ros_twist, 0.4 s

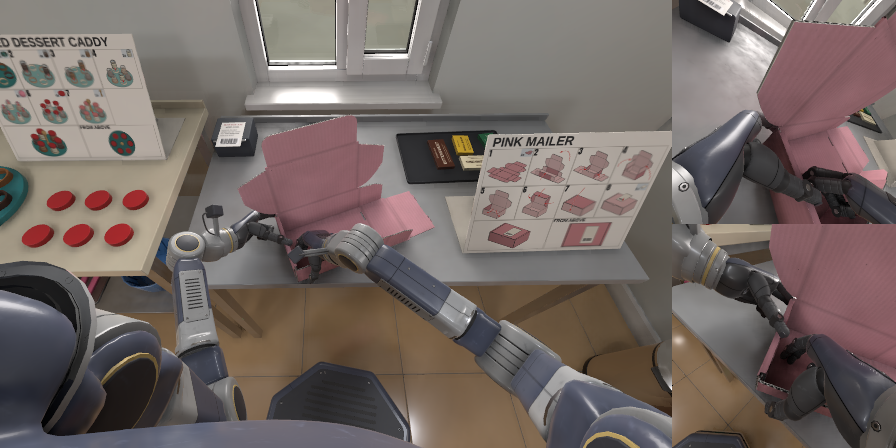R 384 139 792, -24 26 -94, 86 50 -8, 68, tips 15 5 124, 24 88 125, 7 88 126, -9 40 66, -21 39 60. L 459 209 817, 20 -89 -40, -92 -31 25, 96, tips 33 16 121, 24 -104 125, 6 -106 126, -10 -40 66, -22 -39 60. Base. Head 10 57. Camera 101 13 1429, 54 10 -83, 18 -98 0

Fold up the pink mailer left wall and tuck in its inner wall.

right_twist: {linear: {x: 0.000, y: 0.000, z: 0.000}, angular: {x: 0.00, y: 0.00, z: 0.00}}
right_gripper: {position: 0.067}
right_thumb: {thumb_x: 0.000, thumb_y: 0.003, thumb_z: 0.000}
right_index: {index_x: 0.000, index_y: 0.000, index_z: 0.000}
right_middle: {middle_x: 0.000, middle_y: 0.000, middle_z: 0.000}
right_ring: {ring_x: 0.000, ring_y: 0.000, ring_z: 0.000}
right_little: {little_x: 0.000, little_y: 0.000, little_z: 0.000}
left_twist: {linear: {x: 0.001, y: -0.001, z: 0.000}, angular: {x: 0.00, y: 0.00, z: 0.00}}
left_gripper: {position: 0.091}
left_thumb: {thumb_x: -0.014, thumb_y: -0.009, thumb_z: -0.001}
left_index: {index_x: 0.000, index_y: 0.000, index_z: 0.000}
left_middle: {middle_x: 0.000, middle_y: 0.000, middle_z: 0.000}
left_ring: {ring_x: 0.000, ring_y: 0.000, ring_z: 0.000}
left_little: {little_x: 0.000, little_y: 0.000, little_z: 0.000}
cmd_vel: {linear: {x: 0.000, y: 0.000}, angular: {z: 0.000}}
head: {pan: 0.00, tilt: 0.00}
